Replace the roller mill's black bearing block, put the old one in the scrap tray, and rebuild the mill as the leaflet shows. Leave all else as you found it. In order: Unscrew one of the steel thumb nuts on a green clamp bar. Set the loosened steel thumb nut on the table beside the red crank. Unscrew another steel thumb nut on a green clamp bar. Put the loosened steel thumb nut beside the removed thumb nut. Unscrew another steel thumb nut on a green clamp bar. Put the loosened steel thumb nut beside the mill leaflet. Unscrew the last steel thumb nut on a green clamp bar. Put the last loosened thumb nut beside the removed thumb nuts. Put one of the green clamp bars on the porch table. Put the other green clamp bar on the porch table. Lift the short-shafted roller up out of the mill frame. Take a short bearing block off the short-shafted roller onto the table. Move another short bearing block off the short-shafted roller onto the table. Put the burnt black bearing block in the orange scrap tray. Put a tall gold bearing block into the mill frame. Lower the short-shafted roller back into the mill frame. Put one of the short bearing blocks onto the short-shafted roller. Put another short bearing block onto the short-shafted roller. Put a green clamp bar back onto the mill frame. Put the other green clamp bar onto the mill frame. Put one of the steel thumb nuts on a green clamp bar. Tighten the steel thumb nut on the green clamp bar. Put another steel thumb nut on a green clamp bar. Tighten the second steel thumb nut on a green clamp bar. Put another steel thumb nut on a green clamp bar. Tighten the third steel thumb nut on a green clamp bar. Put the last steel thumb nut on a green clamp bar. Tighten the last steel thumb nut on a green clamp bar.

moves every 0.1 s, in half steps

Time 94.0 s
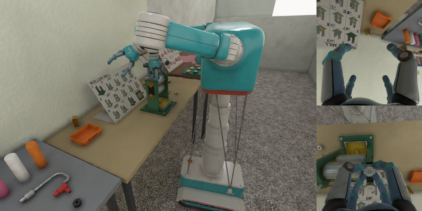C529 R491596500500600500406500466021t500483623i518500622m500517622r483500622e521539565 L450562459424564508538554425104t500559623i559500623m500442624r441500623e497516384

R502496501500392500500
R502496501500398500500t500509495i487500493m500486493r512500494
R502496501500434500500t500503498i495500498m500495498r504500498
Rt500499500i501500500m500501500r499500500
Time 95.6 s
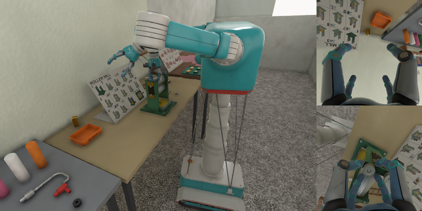C529 R491596501499600500438499579039t500474623i526500623m500527623r474500623e522540565 L450562459424564508538554425104t500559623i559500623m500442624r441500623e497515384

R502498501498610499500
R500498500498610499500
R501498498500610500500
R503498499499610502500e500510500
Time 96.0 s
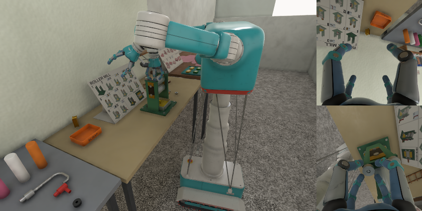C529 R490595500500600500504500600040t500474623i526500623m500527623r474500623e522540565 L450562459424564508538554425104t500559623i559500623m500442624r441500623e497515384

R503498499499608502500
R502500501498608499500
R502498501497608501500
R503498499499610502500
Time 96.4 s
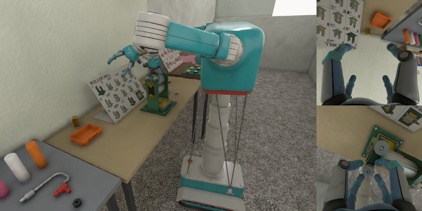C529 R491596501499600500581501558040t500474623i526500623m500527623r474500623e522542565 L450562459424564508538554425104t500559623i559500623m500442624r441500623e497516384

R503498499500610500500
R501498498498608499500
R500498500497610501500
R502498501499610502500
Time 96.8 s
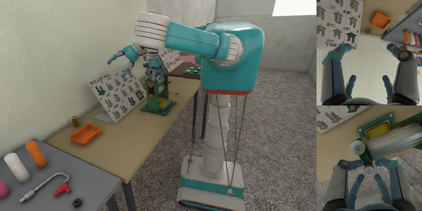C529 R490596500500600500600500491040t500474623i526500623m500527623r474500623e522542565 L450562459424564508538554425104t500559623i559500623m500442624r441500623e497516384

R503498499500608500500
R503498499498608499500
R502498501498610499500
R502498501498610499500t500503500i497500500m500497500r503500500e501510503
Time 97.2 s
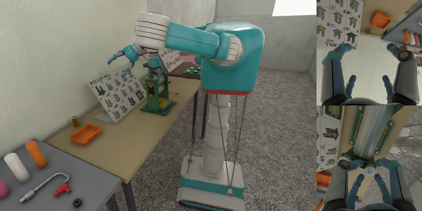C529 R490595501500600500554500416039t500474623i526500623m500527623r474500623e522543565 L450562459424564508538554425104t500559623i559500623m500442624r441500623e497516384

R503498499500610500500i496500499m500495499r505500499
R503500499500604500500t500502500i498500500m500497500r503500500
R500498500499566502500t500504500i496500500m500495500r505500500
R502498501499528502500i497500501
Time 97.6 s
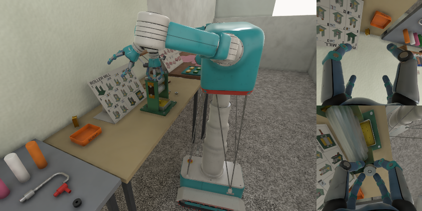C529 R490596500500600500497500400031t500478623i523500623m500522623r479500623e522544565 L450562459424564508538554425104t500559623i559500623m500442624r441500623e497516384

Rt500504500i496500500m500496500r505500500
Rt500504500i496500500m500496500r504500500
Rt500500501i499500500m500499500r501500500
Rt500503499i494500498m500493497r507500497
Rt500507496i487500494m500487493r513500493
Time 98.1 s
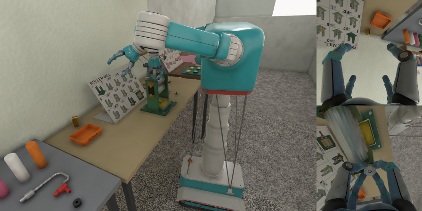C529 R491595500499600500496500400023t500482623i519500623m500519623r482500623e522544565 L450562459424564508538554425104t500559623i559500623m500442624r441500623e497516384

Rt500511494i482500491m500482490r518500490
R502498501500476500500i483500491m500482491
R502496501500432500500r517500491
R502496501502402501500
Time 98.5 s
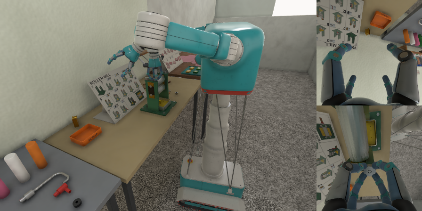C529 R491596500500600500519500402021t500484621i517500622m500518622r483500622e522544565 L450562459424564508538554425104t500559623i559500623m500442624r441500623e497516384

R502496501502392501500
R502496501503390499500
R502496501503390499500
R502498501502390501500
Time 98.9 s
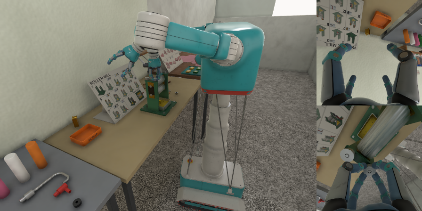C529 R491596500500600500589500454021t500483621i517500622m500518622r483500622e522542565 L450562459424564508538554425104t500559623i559500623m500442624r441500623e497516384

R501496503502390501500
R501496503502390501500
R501498503502390501500
R501496503502390501500
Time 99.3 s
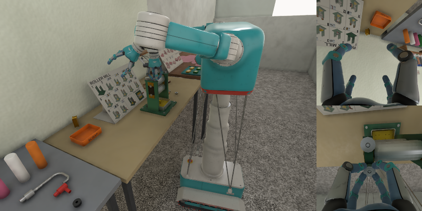C529 R491596500500600500597500524021t500483621i517500622m500518622r483500622e522541565 L450562459424564508538554425104t500559623i559500623m500442624r441500623e497516384

R501496503502392501500
R501498503503390499500
R501496503503390499500
R501496503502390501500
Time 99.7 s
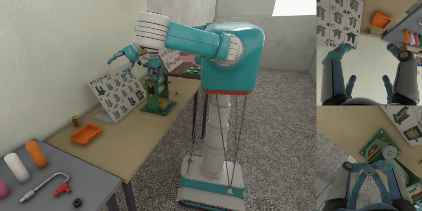C529 R491595500500600500541500591021t500483621i517500622m500517622r483500622e521540565 L450562459424564508538554425104t500559623i559500623m500442624r441500623e497516384

R501498503500392500500
R501498503500390500500
R499496502502390501500
R499496502502390501500
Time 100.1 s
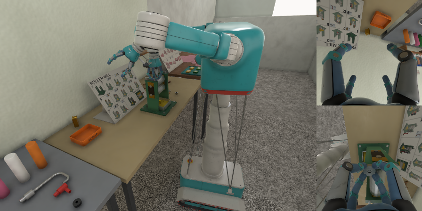C529 R491595500500600500472500596021t500483621i517500622m500517622r483500622e522540565 L450562459424564508538554425104t500559623i559500623m500442624r441500623e497516384

R499498502502388501500
R499498502502388501500
R499496502502390501500
R499496502502392501500
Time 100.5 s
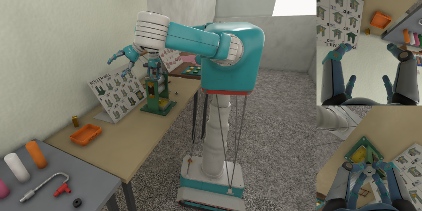C529 R491595500500600500411500545021t500483621i517500622m500517622r483500622e522539565 L450562459424564508538554425104t500559623i559500623m500442624r441500623e497516384

R499498502502390501500
R500498500500390500500e499506497
R500496500501390498500
R500496500502390501500t500507497i486500493m499486493r514500493
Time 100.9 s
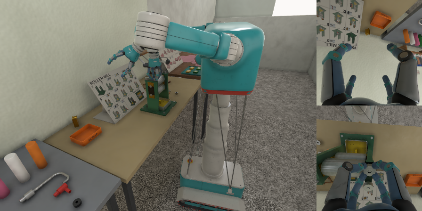C529 R491595500500600500410500456021t500483621i518500622m500517622r484500622e522540565 L450562459424564508538554425104t500559623i559500623m500442624r441500623e497516384

R500498500502392501500t500504498i489500495m499489495r511500495
R502498501502414501500t500502499i494500498m500494498r506500498
R502498501500456500500t500501500i499500500m500499500r501500500
Rt500499500i501500500m500501500r499500500
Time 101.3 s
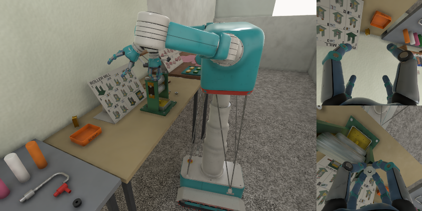C529 R491595500500600500442500419023t500482622i519500623m500519623r483500623e522539565 L450562459424564508538554425104t500559623i559500623m500442624r441500623e497516384

R502498501500500500500t500498500i502500500m500502500r498500500
R502498501500526500500t500496499i503500499m500503499r496500499
R503498499500568500500t500494501i505500500m500506500r493500500
R503498499500598500500i505500500m500506500r493500500
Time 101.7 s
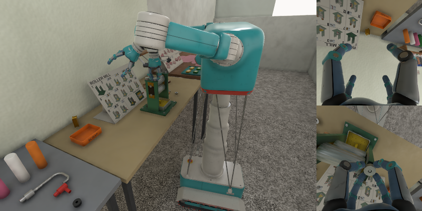C529 R491595500500600500419500442032t500477622i523500622m500523623r478500622e522539565 L450562459424564508538554425104t500559623i559500623m500442624r441500623e497516384

R503498499499608502500t500496501i504500501r495500501
R502500501497610501500t500497501i503500501r497500501
R502500501497610501500
R500498500498610499500i501500500
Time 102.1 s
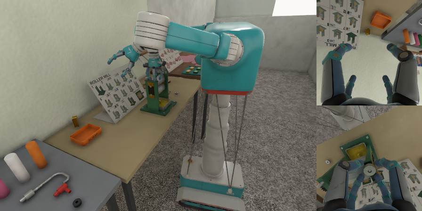C529 R491595501499600500402500519039t500474623i526500623m500526623r474500623e522539565 L450562459424564508538554425104t500559623i559500623m500442624r441500623e497516384

R501498498498608499500e500508500
R503498499500610500500
R503498499500610500500
R502496501499610502500
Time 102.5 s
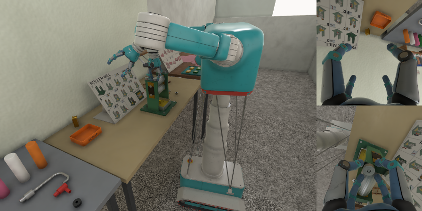C529 R490595500500600500446500584039t500474623i526500623m500526623r474500623e521540565 L450562459424564508538554425104t500559623i559500623m500442624r441500623e497516384

R503498499497610501500
R502498501497608501500
R502498501500608500500
R502498501500610500500e499508496
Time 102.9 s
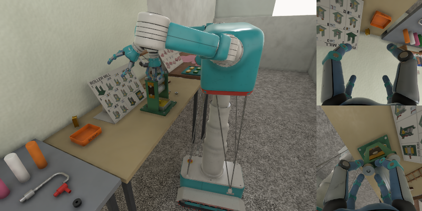C529 R491595501500600500524500597039t500474623i526500623m500526623r474500623e521540565 L450562459424564508538554425104t500559623i559500623m500442624r441500623e497516384

R503500499499608502500
R503500499497610501500
R503500499497608501500
R501498498498608499500
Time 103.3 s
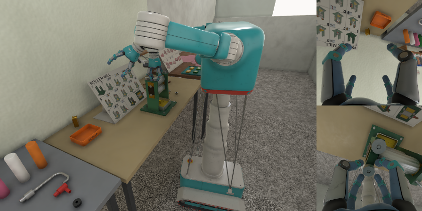C529 R491595500500600500587501550039t500474623i526500623m500526623r474500623e522542565 L450562459424564508538554425104t500559623i559500623m500442624r441500623e497516384

R501498498500610500500
R502498501500610500500
R502498501499610502500
R502498501497610501500
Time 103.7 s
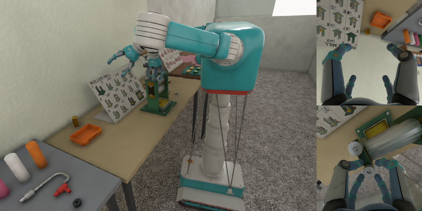C529 R491595500499600500596501471039t500474623i526500623m500526623r474500623e522542565 L450562459424564508538554425104t500559623i559500623m500442624r441500623e497516384

R503498499498610499500
R503498499498608499500
R503498499500610500500
R502498501500610500500t500502499i498500499m500499500r503500499
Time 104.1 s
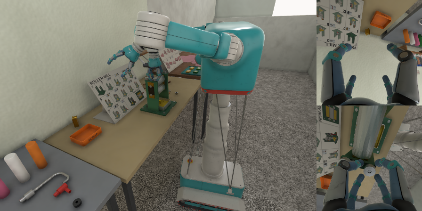C529 R491595500500600500554500416039t500474623i526500623m500526623r474500623e522542565 L450562459424564508538554425104t500559623i559500623m500442624r441500623e497516384

R502498501497610501500t500507498i491500497m500492498r509500497e500510500
R502498501497586501500t500505500i496500500m500493500r505500500
R503498499500544500500t500504501i497500501m500497501r503500501
R501498498500514500500t500503501i499500502m500498501r502500501
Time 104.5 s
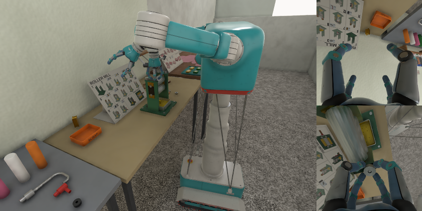C529 R491595500500600500497500400028t500479623i522500623m500521623r479500623e522544565 L450562459424564508538554425104t500559623i559500623m500442624r441500623e497515384

Rt500504500i497500500m500502500r504500500
Rt500502500i497500500m500499500r502500500
Rt500505498i493500497m500492497r507500497
Rt500509496i486500494m500485494r513500494
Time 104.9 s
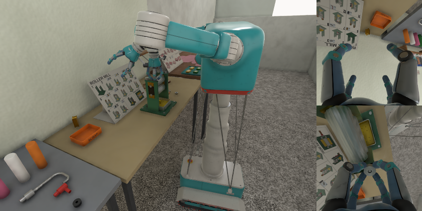C529 R491595500500600500496500400024t500482623i519500623m500520623r482500623e522544565 L450562459424564508538554425104t500559623i559500623m500442624r441500623e497516384

R502498501502476501500t500512494i483500492m500482492r517500492
R502498501502434501500i484500492r516500492
R502498501502402501500i484500492
R502496501503392499500t500511494i483500491m500483491r517500491
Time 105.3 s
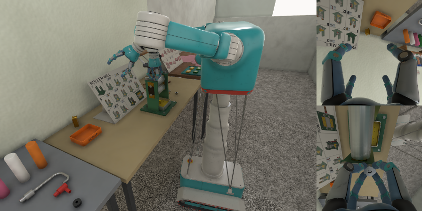C529 R490595500499600500537500407021t500484622i518500622m500518622r483500622e522543565 L450562459424564508538554425104t500559623i559500623m500442624r441500623e497516384

R502496501503390499500m500482491
R502498501500390500500
R504498501500390500500
R504498501502390501500
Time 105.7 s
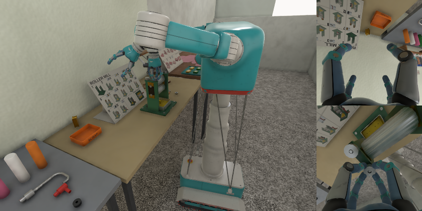C529 R491595500500600499596500473021t500484622i518500622m500518622r483500622e522542565 L450562459424564508538554425104t500559623i559500623m500442624r441500623e497515384

R501498503502390501500
R501496503502390501500
R501496503502390501500
R501498503502390501500
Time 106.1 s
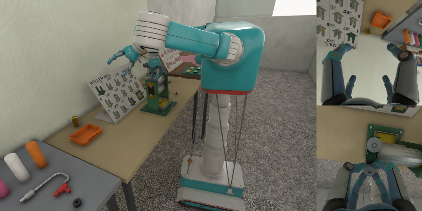C529 R491595500500600499586500551021t500484622i518500622m500518622r483500622e522541565 L450562459424564508538554425104t500559623i559500623m500442624r441500623e497516384

R501498503502390501500
R501496503502390501500
R501498503502390501500
R501498503502390501500e499504497
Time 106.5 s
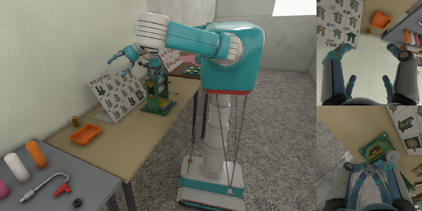C529 R491595500500600499531501595021t500483622i518500622m500518622r483500622e522540565 L450562459424564508538554425104t500559623i559500623m500442624r441500623e497516384

R501496503502390501500
R499498502502390501500
R499498502502390501500
R499496502502392501500
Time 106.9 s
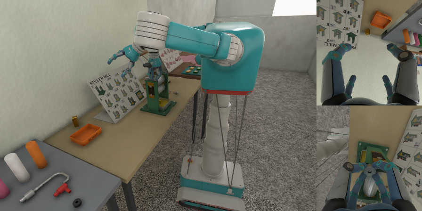C529 R491595500500600500444500583021t500483622i518500622m500518622r483500622e522540565 L450562459424564508538554425104t500559623i559500623m500442624r441500623e497516384

R499498502502390501500
R499498502502390501500t500512494i483499491r517499491
R499496502502390501500i483499491r517499491
R499498502502390501500i483498491r517498491
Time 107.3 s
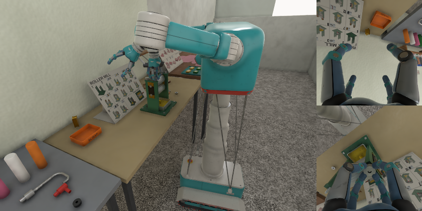C529 R491595500500600500404500527021t500483622i518500622m500518622r483500622e522540565 L450562459424564508538554425104t500559623i559500623m500442624r441500623e497516384

R500498500502390501500i483498491r517498491
R500496500502390501500i483498491r517498491
R500498500501390498500i483498491r517498491
R500498500501390498500i483498491r517498491
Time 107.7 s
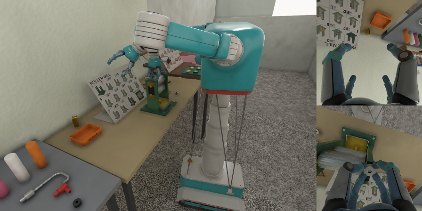C529 R491595500500600500420500440021t500484622i518500622m500518622r483500622e522539565 L450562459424564508538554425104t500559623i559500623m500442624r441500623e497516384

R500498500502414501500t500506497i491499496m500491496r509499496
R502498501502456501500t500499500i499500500m500499500r500500501
Rt500498500i501500500m500501500r498500500
Rt500497500i502500500m500502500r497500500
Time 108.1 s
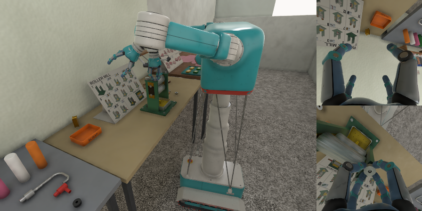C529 R491595500500600500441500419025t500481623i520500623m500520623r482500623e522539565 L450562459424564508538554425104t500559623i559500623m500442624r441500623e497516384

R502498501500526500500t500497500i503500500m500503500r497500500
R503498499497568501500t500494500i506500500m500506500r494500500
R503498499497598501500t500494500i506500500m500507500r494500500
R503498499498608499500i504500500m500504500r495500500
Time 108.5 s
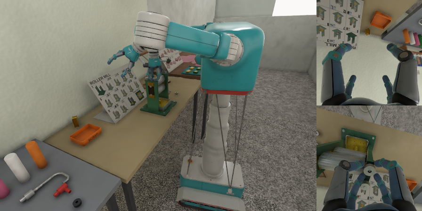C529 R491595500500600500408500460037t500475623i525500623m500526623r476500623e522539565 L450562459424564508538554425104t500559623i559500623m500442624r441500623e497516384

R500498500500610500500e499508496
R500498500500610500500t500499500r498500500
R503500499497610501500
R503500499497608501500
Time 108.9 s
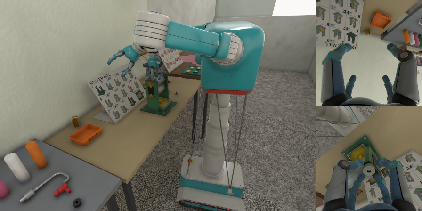C529 R491595500500600500408500539039t500474623i526500623m500526623r474500623e522540565 L450562459424564508538554425104t500559623i559500623m500442624r441500623e497515384

R502498501500608500500
R502498501500608500500
R503498499497608501500
R503498499497610501500
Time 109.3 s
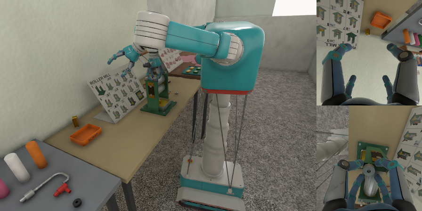C529 R490595500500600500455500589039t500474623i526500623m500526623r474500623e522540565 L450562459424564508538554425104t500559623i559500623m500442624r441500623e497515384

R502498501500610500500
R502498501500608500500
R503498499499608502500
R503498499497608501500
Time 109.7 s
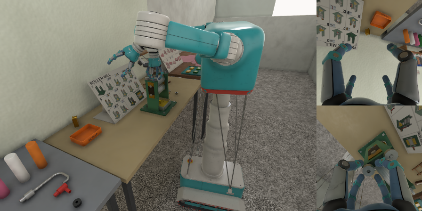C529 R491595500500600500543500590039t500474623i526500623m500526623r474500623e522540565 L450562459424564508538554425104t500559623i559500623m500442624r441500623e497515384

R503498499497610501500
R502498501498610499500
R502498501500610500500
R502500501500610500500e500506500
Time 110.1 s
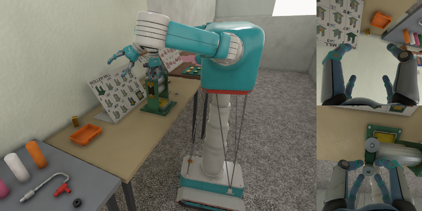C529 R491595501500600500595500530039t500474623i526500623m500526623r474500623e522541565 L450562459424564508538554425104t500559623i559500623m500442624r441500623e497515384

R501498498499608502500
R501498498497608501500
R503496499497610501500
R502498501498610499500
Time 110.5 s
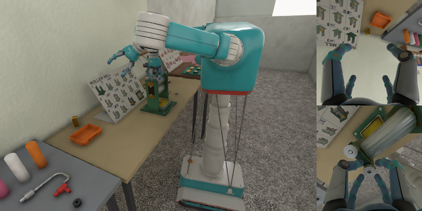C529 R491595500499600500588500452039t500474623i526500623m500526623r474500623e522541565 L450562459424564508538554425104t500559623i559500623m500442624r441500623e497516384

R502498501500608500500e501512498
R503500499500610500500
R503500499498610499500i499500500m500499500r501500500
R500498500497610501500t500505499i492500498m500492498r508500498
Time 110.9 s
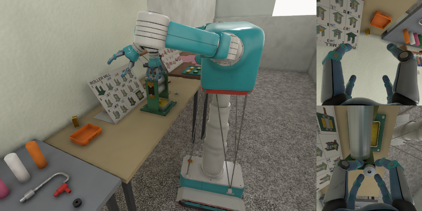C529 R491595500500600500526500403038t500474623i526500623m500526623r474500623e522543565 L450562459424564508538554425104t500559623i559500623m500442624r441500623e497516384

R500498500499586502500t500506500i493500500m500493500r506500500
R503498499500544500500t500508501i496500501m500497501r503500501
R503498499500514500500t500503501i497500501m500498501r502500501
Rt500504500i496500500m500496500r504500500
